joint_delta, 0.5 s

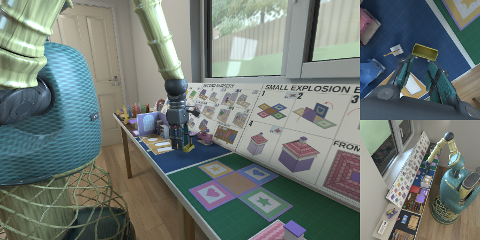R joints 146 3 26 127 -43 -28 90, 554 -44 45, 3 -1 -100, -50 -87 0, 36. Torso joints 441. Camera 567 -686 304, -2 97 -24, 100 1 -5

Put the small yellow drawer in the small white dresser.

R519504612541455464392496
